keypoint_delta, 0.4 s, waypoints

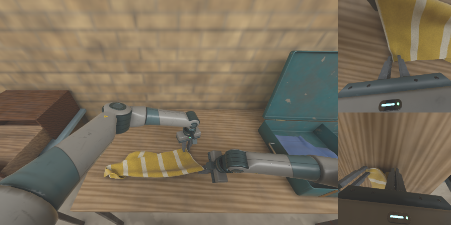R 169 693 299, -31 92 25, 0 26 -97, 3. L 105 709 443, -1 100 0, -95 -1 -31, 22. Base. Head 0 42. Camera 725, 0 67 74, 100 0 0

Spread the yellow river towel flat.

R500500500502502496502500504 L501502501506499501497499498 B500501500 E500501
